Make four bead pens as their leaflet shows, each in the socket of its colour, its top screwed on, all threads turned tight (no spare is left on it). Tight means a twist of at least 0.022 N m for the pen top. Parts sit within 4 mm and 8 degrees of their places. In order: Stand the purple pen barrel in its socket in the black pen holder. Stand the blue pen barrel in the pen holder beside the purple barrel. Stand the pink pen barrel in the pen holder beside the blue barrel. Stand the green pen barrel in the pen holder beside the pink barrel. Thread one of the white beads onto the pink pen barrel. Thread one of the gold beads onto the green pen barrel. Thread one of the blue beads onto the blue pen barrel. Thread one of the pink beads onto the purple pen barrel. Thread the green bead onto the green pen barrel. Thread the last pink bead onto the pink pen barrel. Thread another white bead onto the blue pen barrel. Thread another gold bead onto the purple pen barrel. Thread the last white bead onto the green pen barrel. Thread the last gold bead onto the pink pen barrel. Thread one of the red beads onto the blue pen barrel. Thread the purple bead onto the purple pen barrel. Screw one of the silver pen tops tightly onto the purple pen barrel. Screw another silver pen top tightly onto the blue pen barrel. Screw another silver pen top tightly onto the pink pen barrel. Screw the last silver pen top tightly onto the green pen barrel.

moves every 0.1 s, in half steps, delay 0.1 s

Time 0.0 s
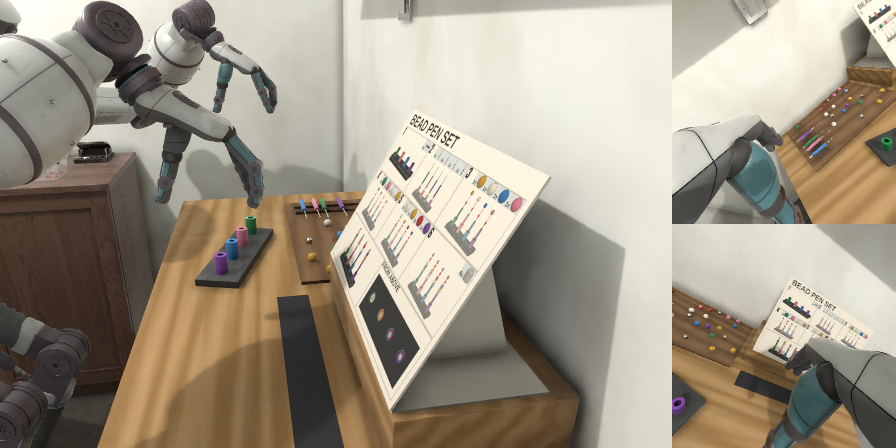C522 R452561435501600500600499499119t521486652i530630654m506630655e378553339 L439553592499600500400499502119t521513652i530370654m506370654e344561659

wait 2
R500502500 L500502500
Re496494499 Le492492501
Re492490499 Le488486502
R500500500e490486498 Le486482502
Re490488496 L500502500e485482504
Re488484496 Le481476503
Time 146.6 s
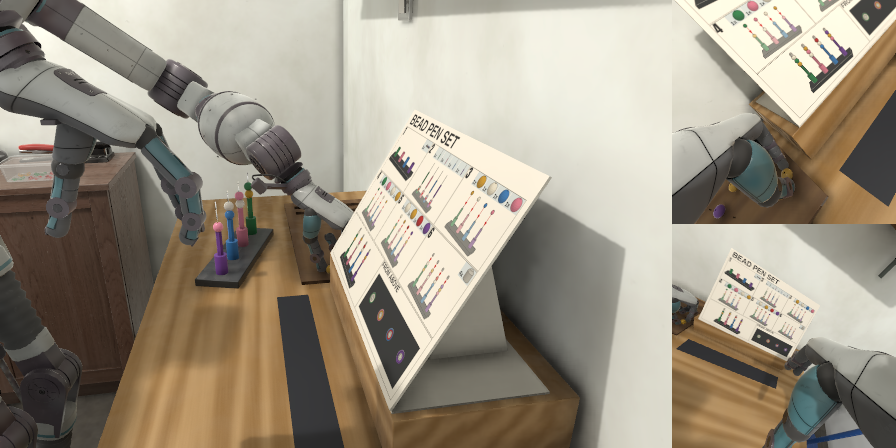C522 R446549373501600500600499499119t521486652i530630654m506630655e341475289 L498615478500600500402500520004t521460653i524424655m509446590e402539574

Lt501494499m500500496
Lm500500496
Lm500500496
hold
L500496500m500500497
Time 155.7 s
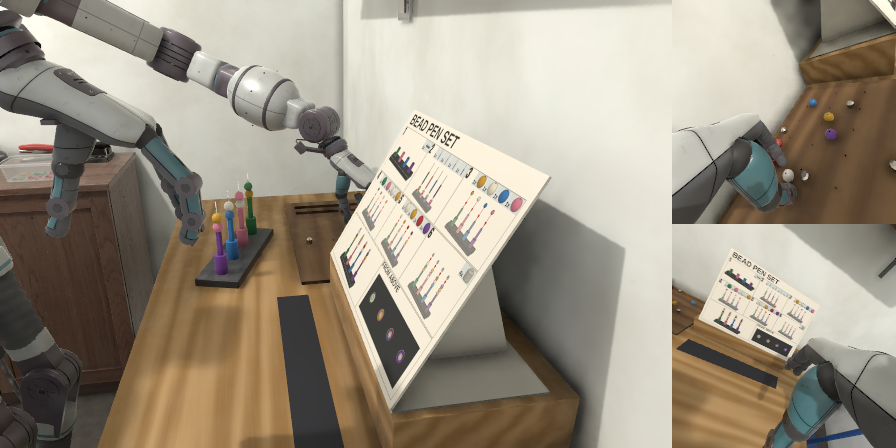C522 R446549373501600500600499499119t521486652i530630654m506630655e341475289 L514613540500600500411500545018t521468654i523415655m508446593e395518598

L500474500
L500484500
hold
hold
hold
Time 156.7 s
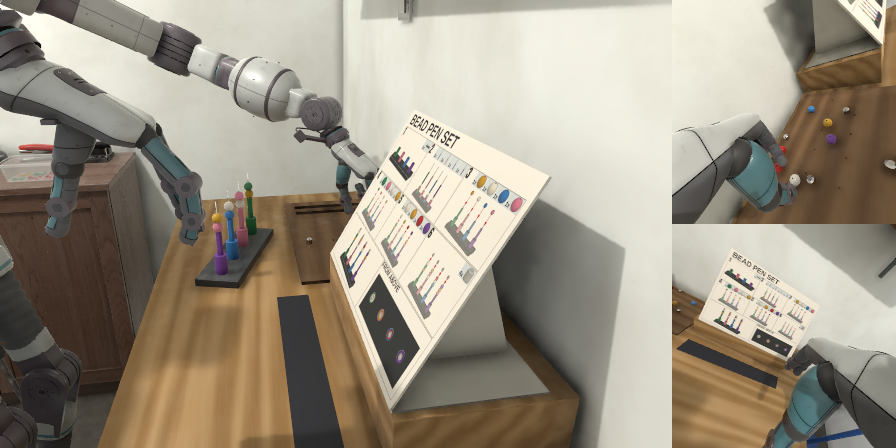C522 R446549373501600500600499499119t521486652i530630654m506630655e341475289 L514608540500600500418500557018t521468654i523415655m508446593e396516598

L502498500500530500500
L500500500500524502500
L500500500500516502500
L500500500
L500500500500502500500
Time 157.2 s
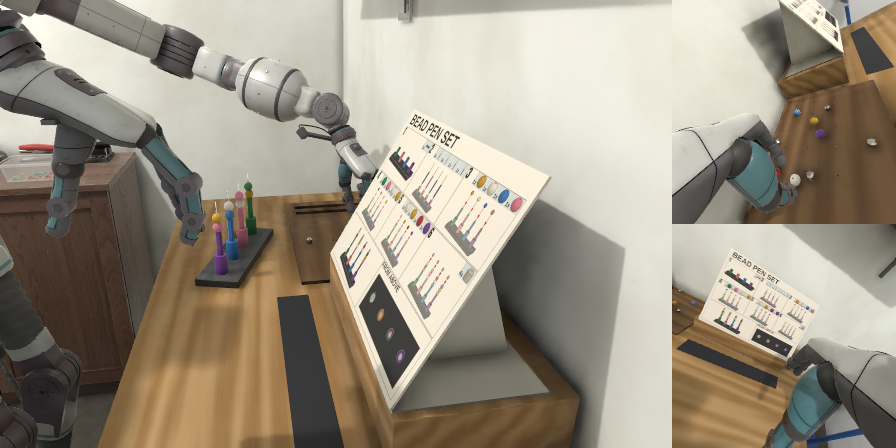C522 R446549373501600500600499499119t521486652i530630654m506630655e341475289 L515608540500600500432500573018t521468654i523415655m508446593e398518596

hold
hold
L500516502
L500530502
L498536500
L500526498
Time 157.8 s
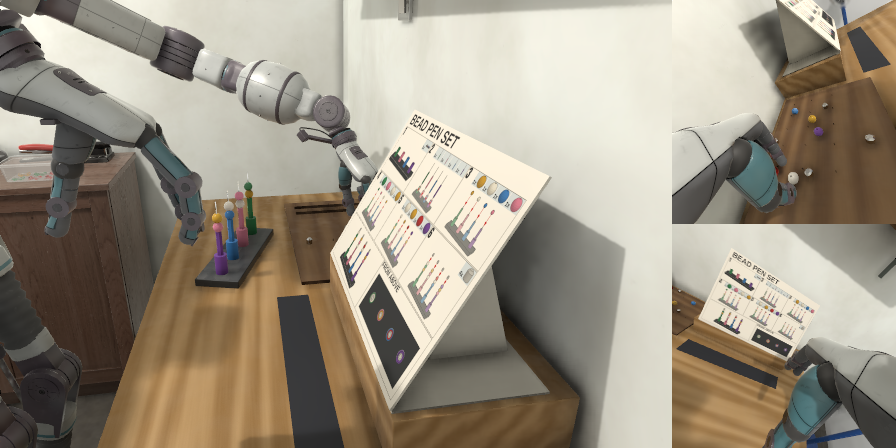C522 R446549373501600500600499499119t521486652i530630654m506630655e341475289 L514612540500600500432500573018t521468654i523415655m508446593e398520594

hold
L500504500
hold
hold
L500486500e503486507
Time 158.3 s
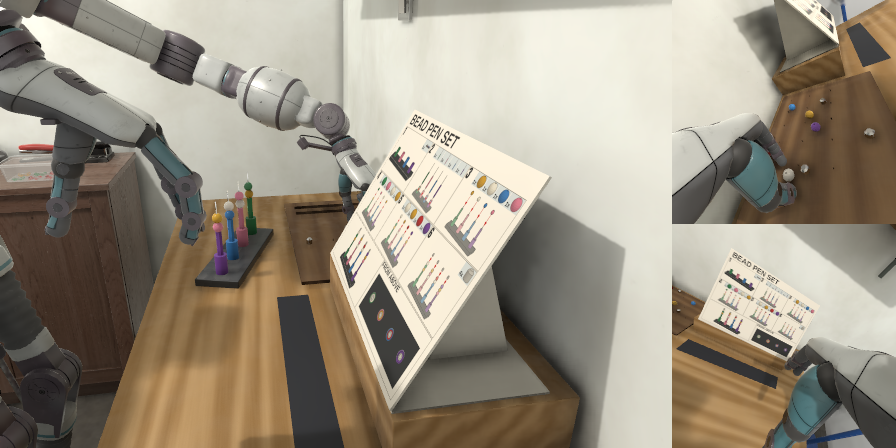C522 R446549373501600500600499499119t521486652i530630654m506630655e341475289 L514614540500600500432500573018t521468654i523415655m508446593e398521593

L500472500
L502464500
L498476500
L498486500
hold
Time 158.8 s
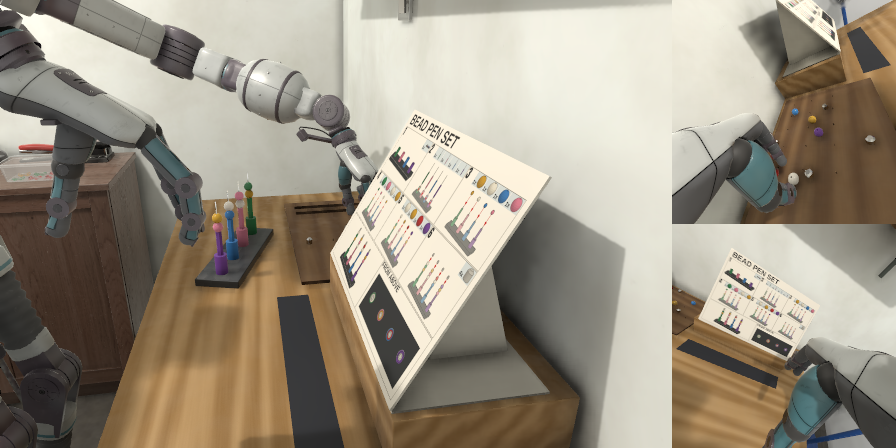C522 R446549373501600500600499499119t521486652i530630654m506630655e341475289 L514608540500600500432500573018t521468654i523415655m508446593e398517596

hold
hold
L502498500500508500500
L502498500500516500500
L500500498500526500500
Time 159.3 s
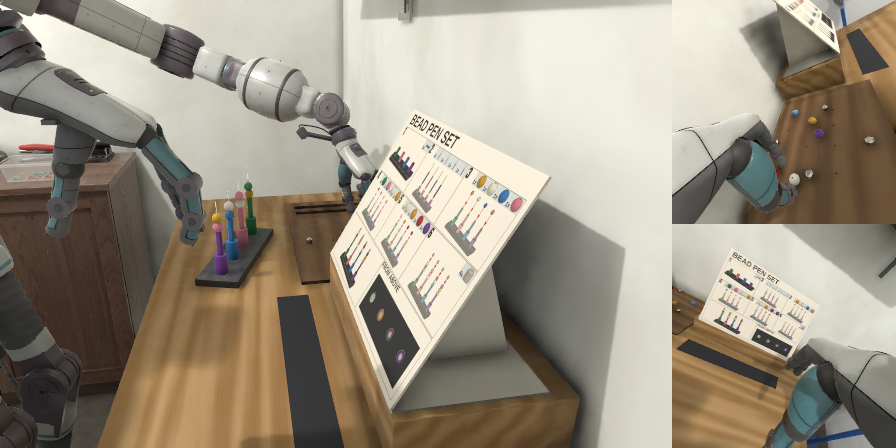C522 R446549373501600500600499499119t521486652i530630654m506630655e341475289 L515608540500600500435500576018t521468654i523415655m508446593e399518595

L500502498500530500500
L500500498500532502500
L500500500500530502500
L500500498500522500500
L500500500500514500500
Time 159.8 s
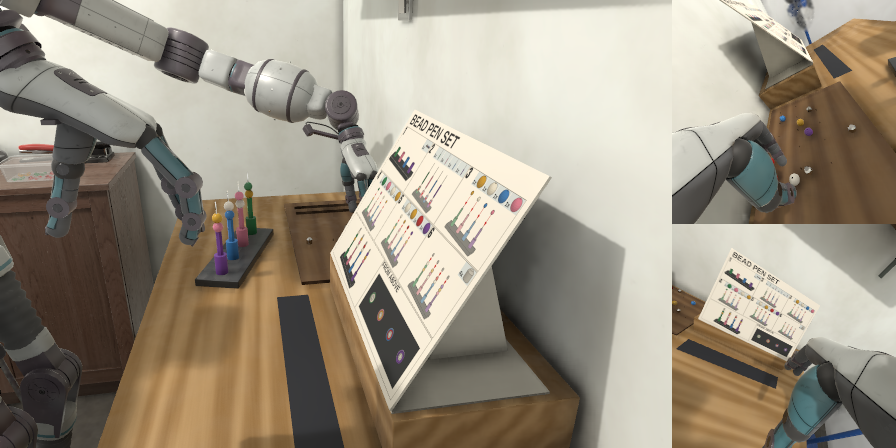C522 R446549373501600500600499499119t521486652i530630654m506630655e341475289 L515608540500600500457500590018t521468654i523415655m508446593e403520589

L500500500500508500500
hold
L500500500
hold
hold
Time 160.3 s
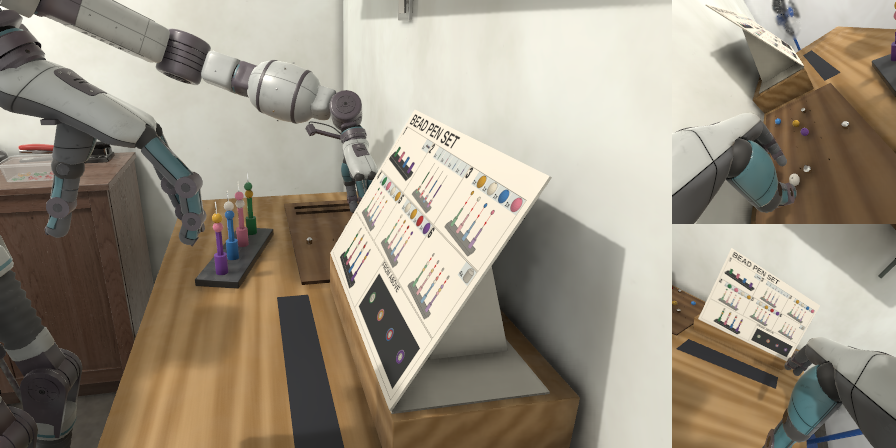C522 R446549373501600500600499499119t521486652i530630654m506630655e341475289 L515608540501600500461500592018t521468654i523415655m508446593e404520589

hold
L500516500
L500530500
L500534500e508510487
L502526502
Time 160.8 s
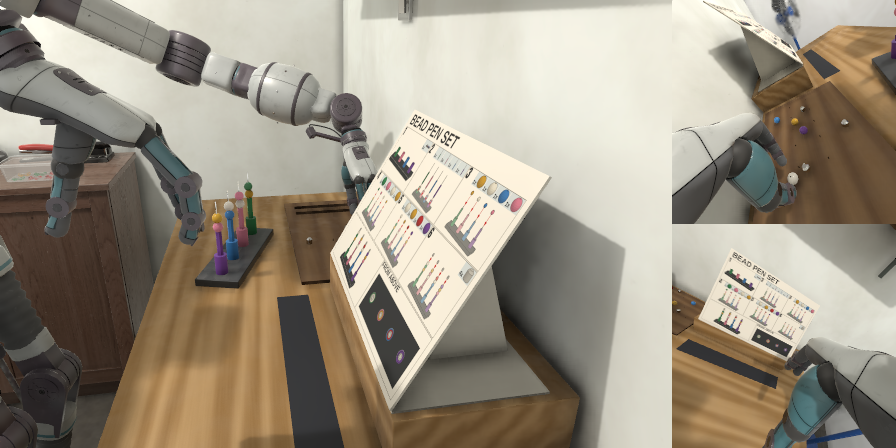C522 R446549373501600500600499499119t521486652i530630654m506630655e341475289 L514612540500600500461500592018t521468654i523415655m508446593e404522587

L500514500
hold
hold
hold
L500486500
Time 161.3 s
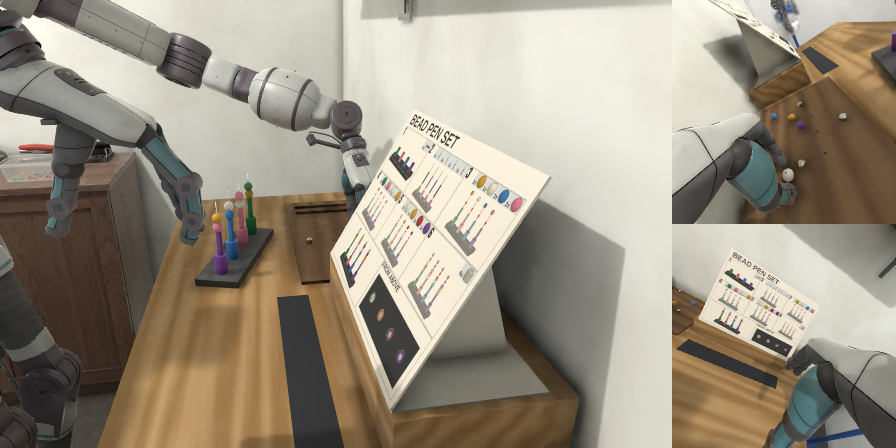C522 R446549373501600500600499499119t521486652i530630654m506630655e341475289 L515614540501600500461500592018t521468654i523415655m508446593e404523586

L500474500
L502466500
L500474500
L500484502
L500494500
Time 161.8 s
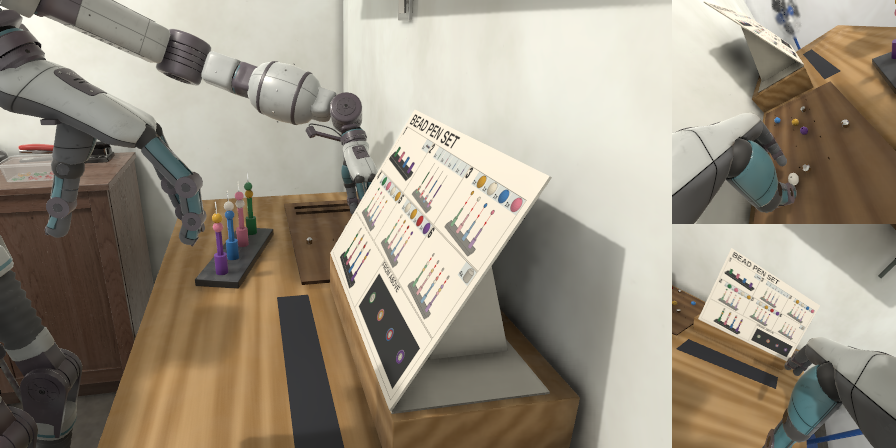C522 R446549373501600500600499499119t521486652i530630654m506630655e341475289 L515608540501600500461500592018t521468654i523415655m508446593e404520589

hold
hold
L500514498500500502500
L498530498
L498538498
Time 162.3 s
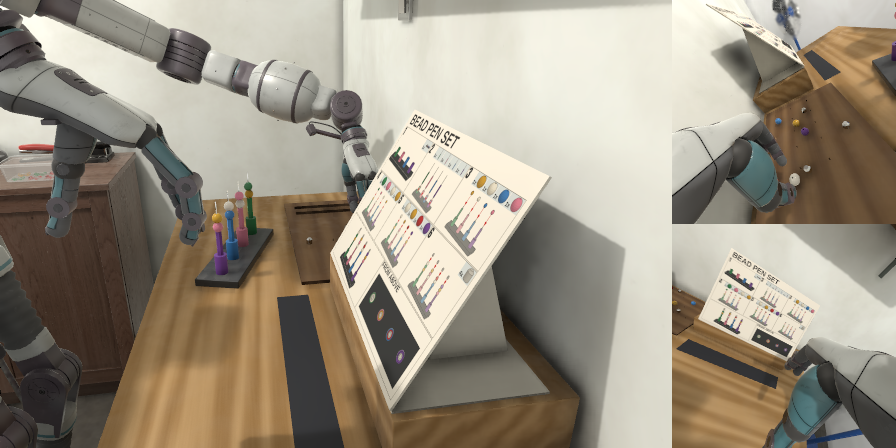C522 R446549373501600500600499499119t521486652i530630654m506630655e341475289 L515610540500600500461500592018t521468654i523415655m508446593e404521587

L500528502
L500516500
hold
hold
hold
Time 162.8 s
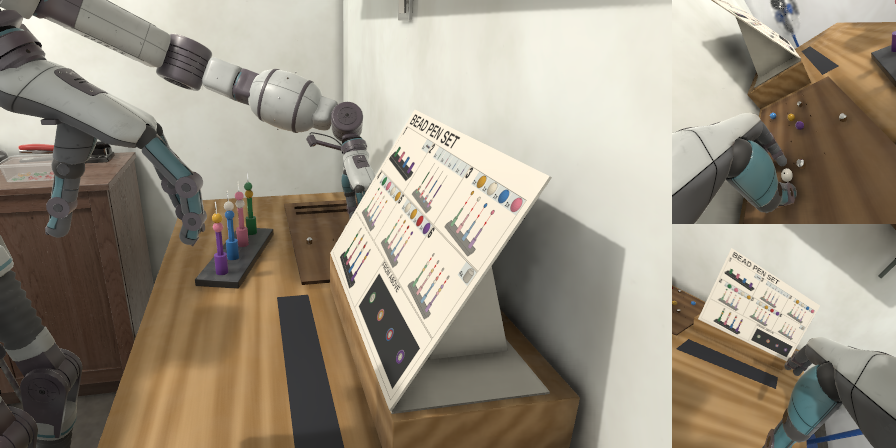C522 R446549373501600500600499499119t521486652i530630654m506630655e341475289 L514615540500600500461500592018t521468654i523415655m508446593e405523585

Lt500497500i500504500
Lt501494500i501507500
Li501508500
Lt500495500i501508500
Lt500495500i501507500
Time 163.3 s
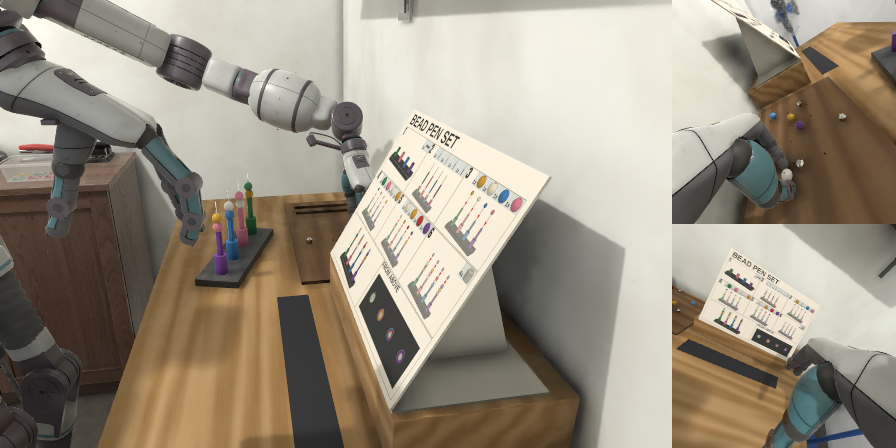C522 R446549373501600500600499499119t521486652i530630654m506630655e341475289 L514615540500600500461500592007t522462654i524423656m508446593e405523585

Lt500495500i501507500
Lt500498499i500504499
Lt501495498i501507497m500500497
Lt501493498m500501496
Lt501491498i501507498m500500496
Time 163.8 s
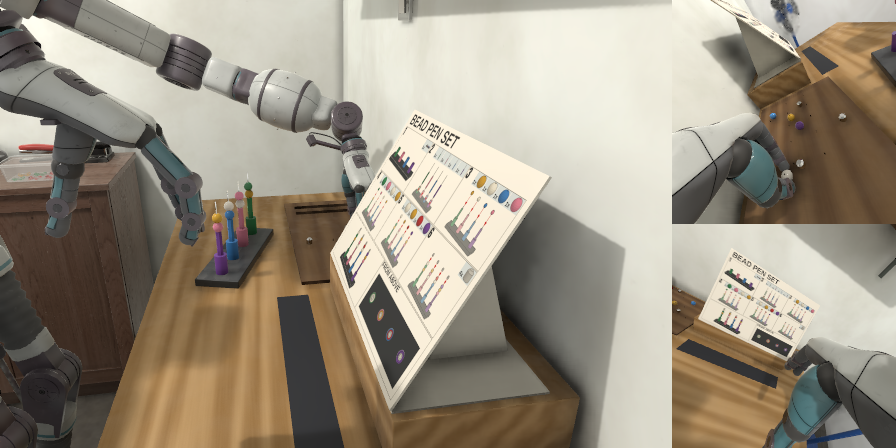C522 R446549373501600500600499499119t521486652i530630654m506630655e341475289 L514615540500600500461500592004t521461653i524427655m508446590e405523585

Lm500500496
Lt501493498m500500496
hold
L500496500m500500496
L500472500
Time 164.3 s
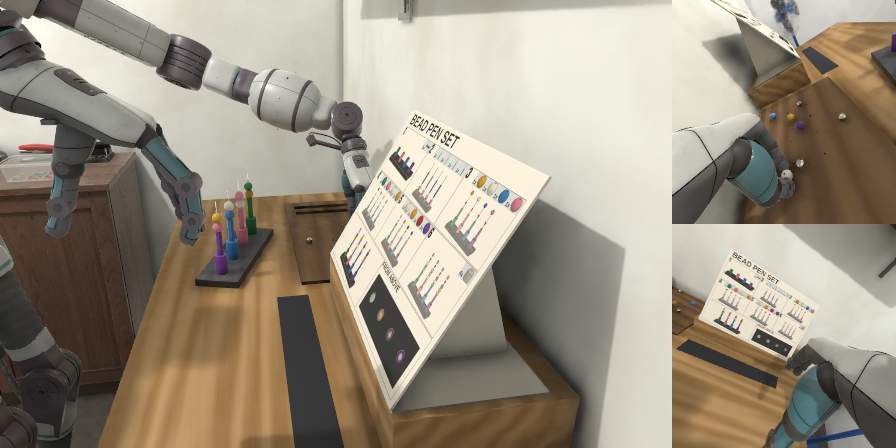C522 R446549373501600500600499499119t521486652i530630654m506630655e341475289 L514615540500600500461500592004t521461653i524427655m508446585e404523585

L494446499500498500500e493468531
L472430495500492500500m500499498e470458558
L447432491500484500500
L423442487500478500500
L413446484500474500500
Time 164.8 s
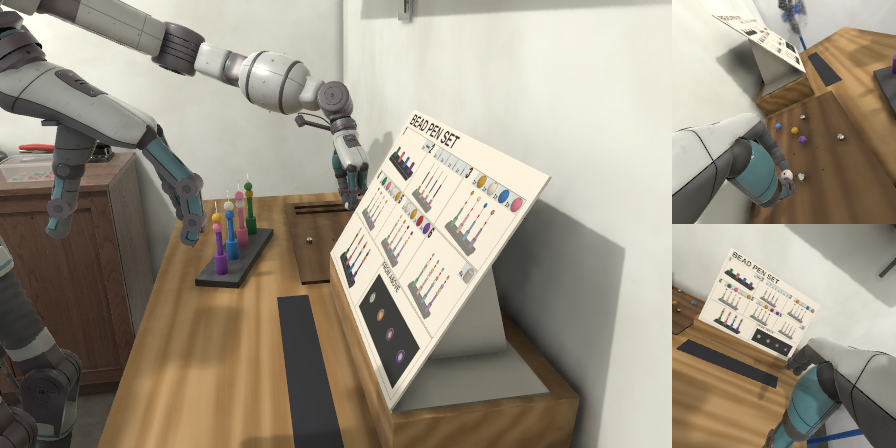C522 R446549373501600500600499499119t521486652i530630654m506630655e341475289 L505599538500600501452499587004t521461653i524427655m508445581e394514601

L410448483498472502500
L410450481498472502500
L408452481498472502500e432450558
L408450481498474500500
L410448483498474500500
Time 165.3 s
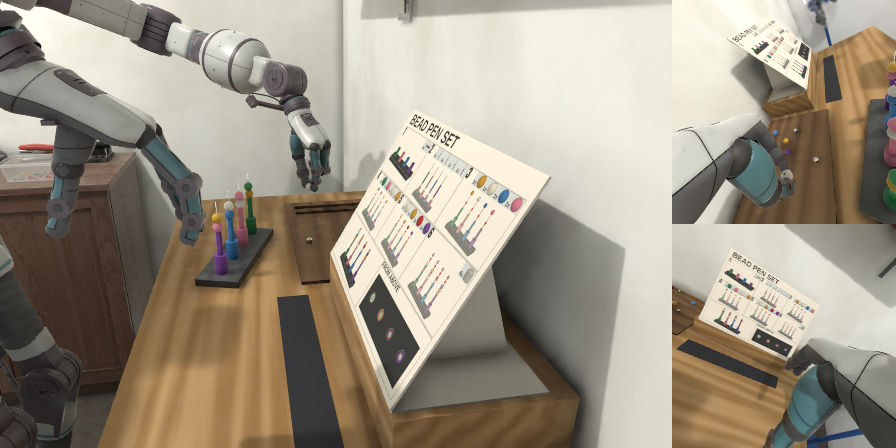C522 R446549373501600500600499499119t521486652i530630654m506630655e341475289 L481586533500600501431500573004t521461653i524427655m508445581e376501617

L410452483498472502500
L410450481500472502500
L410450481500472502500
L414454482500474502500
L423464485500476502500
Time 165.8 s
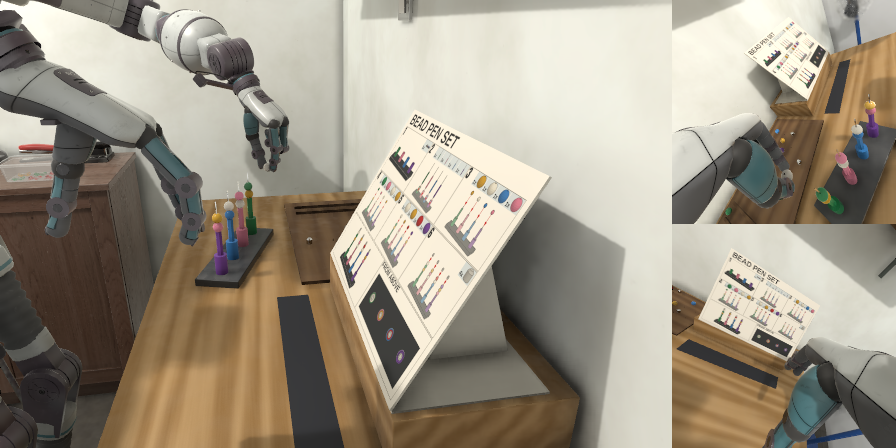C522 R446549373501600500600499499119t521486652i530630654m506630655e341475289 L457573529500600501415500553004t521461653i524427655m508445581e360493626

L449492490500484502500
L476518496
L494522497
hold
hold
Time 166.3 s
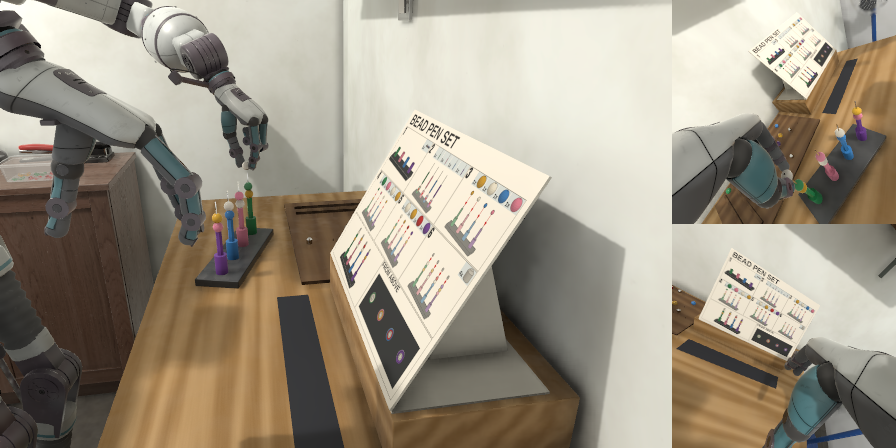C522 R446549373501600500600499499119t521486652i530630654m506630655e341475289 L450574527499600500412499547004t521461653i524427655m508445581e356492627

hold
hold
hold
L500504502t503493498m500500499
L499508504498498498500
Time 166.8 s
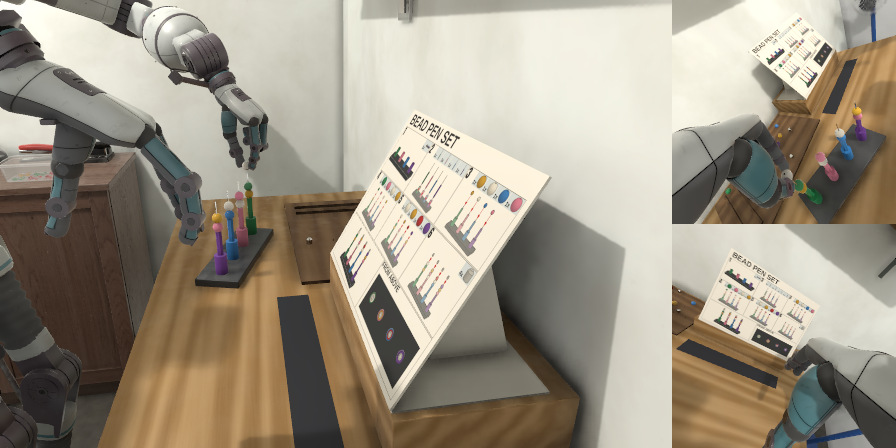C522 R446549373501600500600499499119t521486652i530630654m506630655e341475289 L450574527499600500412499547004t521461653i524427655m508445581e356492627

L499510504
L500510502
L500508500
L500508500
L502506500t501493499
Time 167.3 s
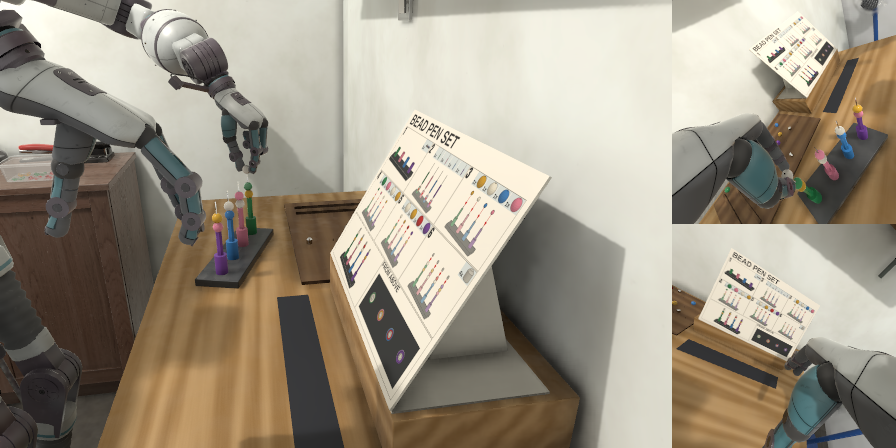C522 R446549373501600500600499499119t521486652i530630654m506630655e341475289 L450576528500600500411500546004t523461653i524427655m508445581e356493627

hold
hold
hold
L500518500
L500532500
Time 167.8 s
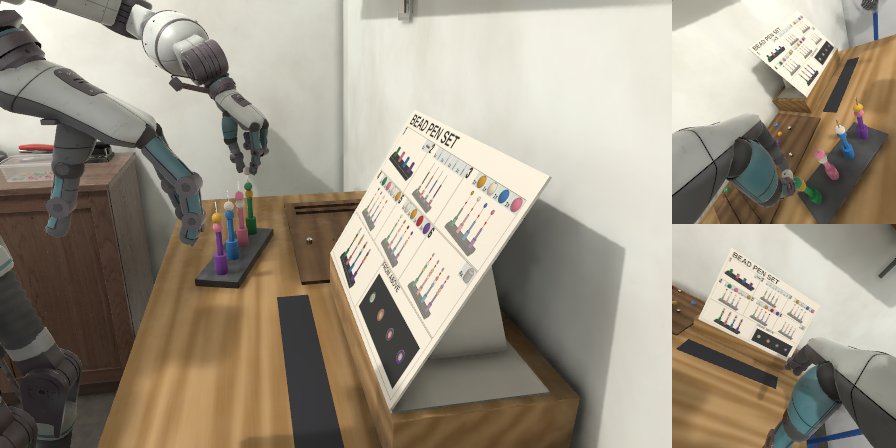C522 R446549373501600500600499499119t521486652i530630654m506630655e341475289 L450578528500600500411500546005t522461654i524427655m508445581e356493627

L500528500
hold
hold
hold
L498500500500502500500t500494499i501505499
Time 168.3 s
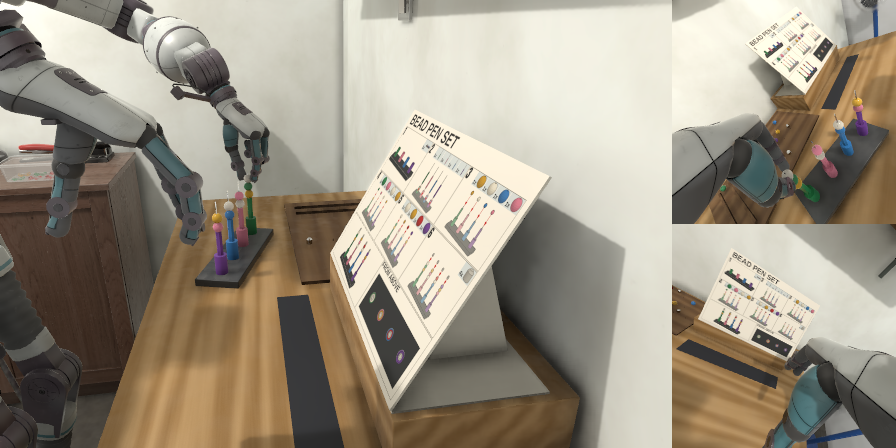C522 R446549373501600500600499499119t521486652i530630654m506630655e341475289 L450581528500600500411500546005t522461654i524427655m508445581e356495626

Lt500498500i500502500
L502500500500500500500t500501500i500500499
L502500500500496500500i500500499
L500500500500498500500t501501500i500499500
hold
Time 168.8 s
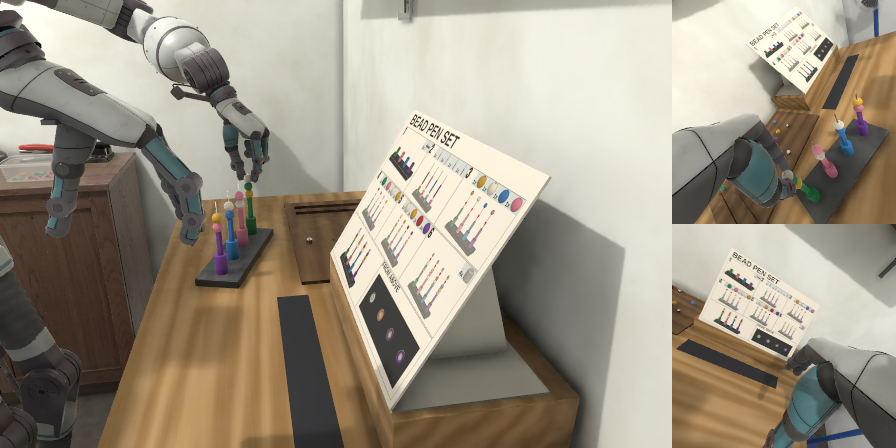C522 R446549373501600500600499499119t521486652i530630654m506630655e341475289 L450581528500600500411500546007t522463654i524426655m509445581e356495626

Lt500503500i499497500
Lt500506499i499492499m500500503
Lt500507499i499490499m500499505
Lt499504500i499493500m500500506
Lt499501500m500499505
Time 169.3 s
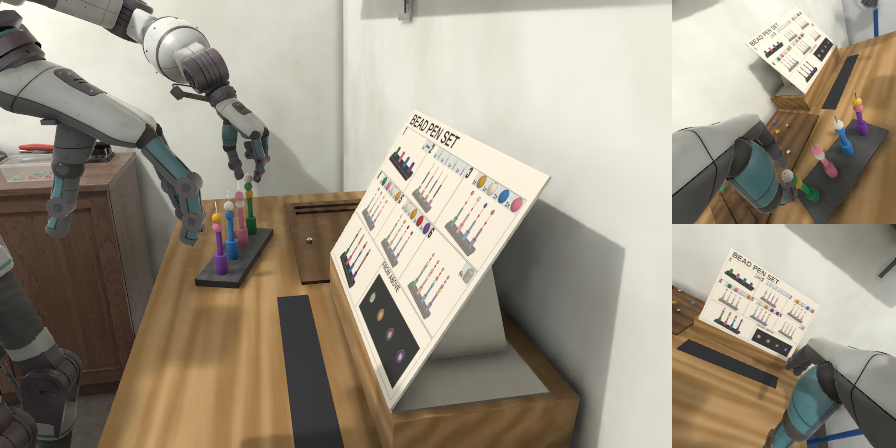C522 R446549373501600500600499499119t521486652i530630654m506630655e341475289 L450581528500600500411500546019t522469653i523416655m509445585e356495626

L500496500m500500503
L500472500m500500503
L504448499m500500503e501476506
L526450490500498500500e521488497
L552472480500494502500m500500502
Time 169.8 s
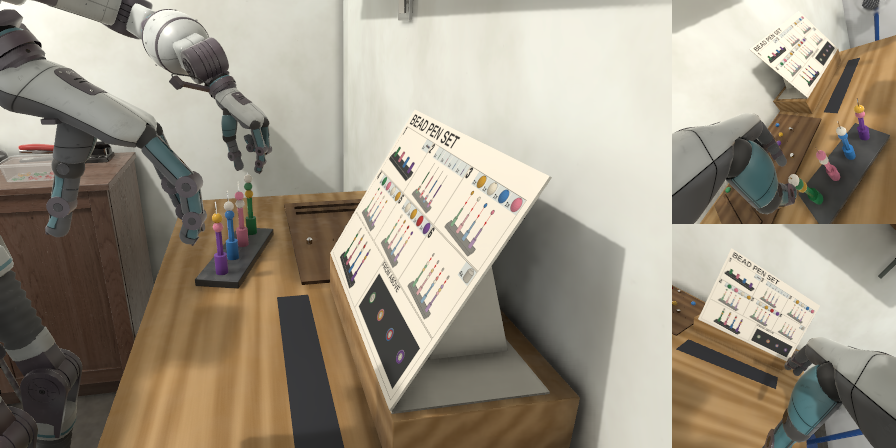C522 R446549373501600500600499499119t521486652i530630654m506630655e341475289 L452573527500600500411500546019t521469653i523415655m509445590e357492627

L575506474500492502500
L586534472500490500500m500501502
L588548470500488500500
L588548470500488498500
L588548468500488498500
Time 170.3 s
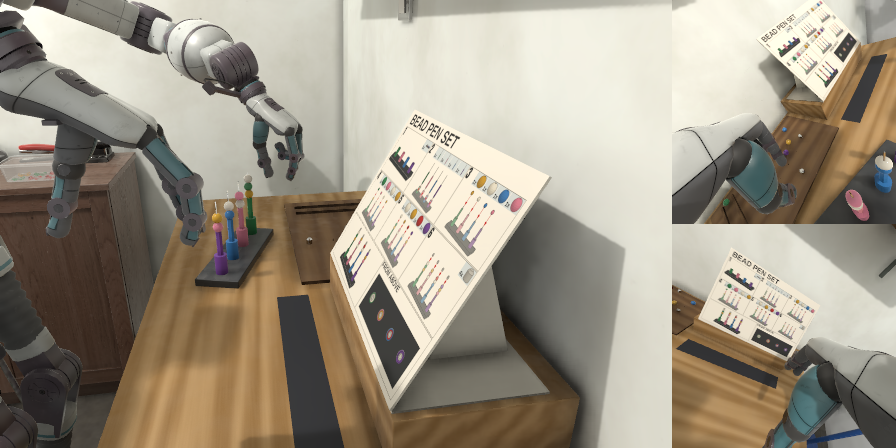C522 R446549373501600500600499499119t521486652i530630654m506630655e341475289 L473581520499600499407499537018t521469653i523415655m509446593e375506616

L588550468502488498500e568550444
L590550468503488496500
L590550468501490496500
L590550470500490498500
L588548470500488498500
